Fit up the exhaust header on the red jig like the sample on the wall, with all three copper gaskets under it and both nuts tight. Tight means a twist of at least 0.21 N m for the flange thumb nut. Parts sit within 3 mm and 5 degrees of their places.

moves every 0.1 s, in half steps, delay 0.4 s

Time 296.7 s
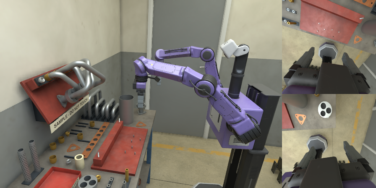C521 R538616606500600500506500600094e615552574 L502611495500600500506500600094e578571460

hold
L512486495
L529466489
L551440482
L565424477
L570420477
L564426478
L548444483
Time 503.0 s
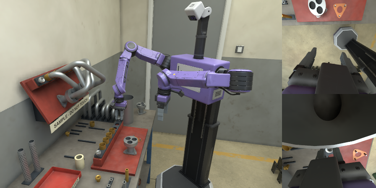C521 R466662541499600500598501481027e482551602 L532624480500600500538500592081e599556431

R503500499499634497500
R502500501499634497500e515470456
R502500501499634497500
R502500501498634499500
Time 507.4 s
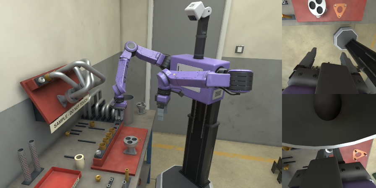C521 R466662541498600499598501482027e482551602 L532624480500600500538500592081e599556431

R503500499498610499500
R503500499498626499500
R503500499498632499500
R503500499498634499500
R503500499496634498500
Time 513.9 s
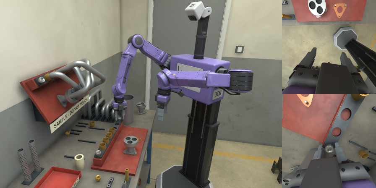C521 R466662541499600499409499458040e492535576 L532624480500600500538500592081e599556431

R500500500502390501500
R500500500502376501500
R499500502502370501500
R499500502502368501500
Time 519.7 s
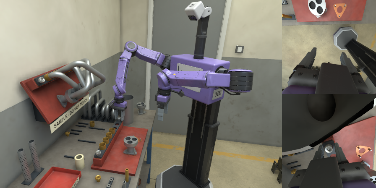C521 R466662541498600500594501466038e482551601 L532624480500600500538500592081e599556431

hold
R503500499498508499500
R503500499498540499500
R503500499498580499500
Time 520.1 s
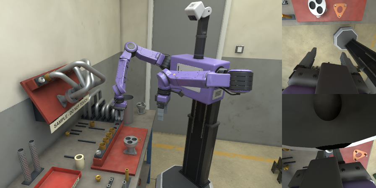C521 R466662541498600500598502481027e482552602 L532624480500600500538500592081e599556431

R503500499498610499500e507476474
R503500499498624499500
R503500499498630499500
R503500499499632497500
R502500501499634497500
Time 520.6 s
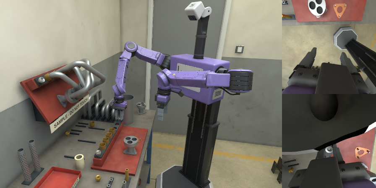C521 R466662541499600499594501465027e482550601 L532624480500600500538500592081e599556431

R502500501499634497500
R502500501498634499500e516470454
R502500501498634499500
R502500501498634499500
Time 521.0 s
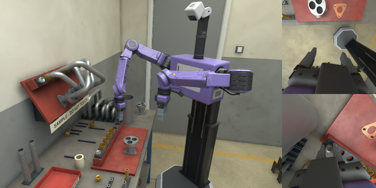C521 R466662541498600499552500414027e484546595 L532624480500600500538500592081e599556431

R502500501498634499500
R502500501498632499500
R502500501498626499500
R502500501498592499500
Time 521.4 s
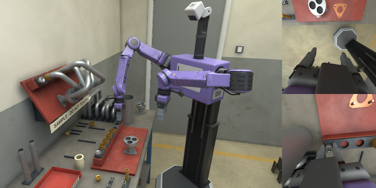C521 R466663541499600500482500402027e486541588 L532624480500600500538500592081e599556431

R502500501498554499500
hold
hold
hold
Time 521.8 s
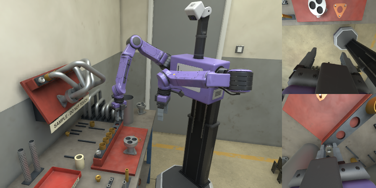C521 R466663541499600500428499431026e490537580 L532624480500600500538500592081e599556431

hold
R502500501500500500515
R502500501500500500512
hold
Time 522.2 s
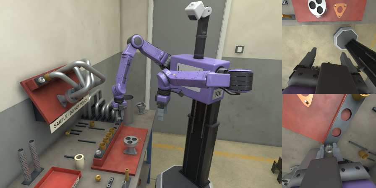C521 R466663541499600499410499457026e491536577 L532624480500600500538500592081e599556431

hold
R500500500500492500500
R500500500500460500500
R500500500502422501500
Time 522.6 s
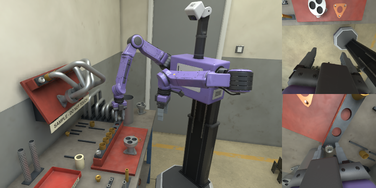C521 R466663541499600499409499458040e491536577 L532624480500600500538500592081e599556431

R500498500502390501500
R499498502501376503500
R500500500501370503500
R500500500501368503500
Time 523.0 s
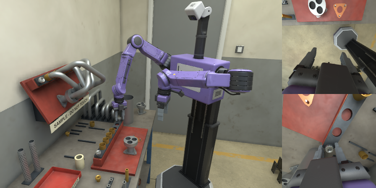C521 R466663541499600499412499453038e491536578 L532624480500600500538500592081e599556431

R500500500502368501500
R500498500502368501500
R500500500502368501500
R498500499500368500500e483538552
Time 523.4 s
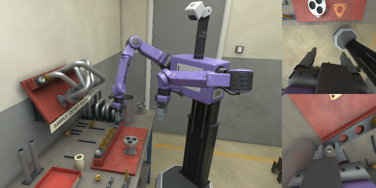C521 R466662541499600500455499411038e488539585 L532624480500600500538500592081e599556431

R498500499500368500500
R497500501502368501500
R499498502501368503500
R500500500501374503500
